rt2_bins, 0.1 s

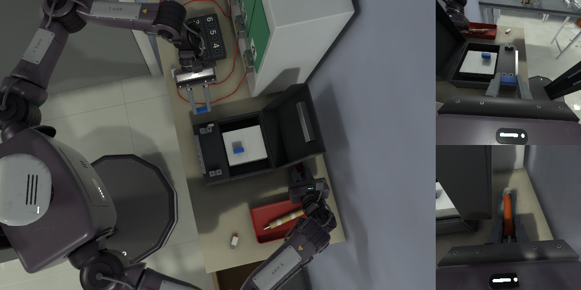R 660 -271 32, 32 75 -58, 92 -39 0, 25. L 491 23 148, -28 -77 -57, -94 34 0, 31. Base. Camera 361 -239 1248, 10 13 -99, 84 -54 1

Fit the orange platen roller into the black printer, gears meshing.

0 128 129 128 128 128 128 199 128 128 128 128 128 128 255 128 128 128
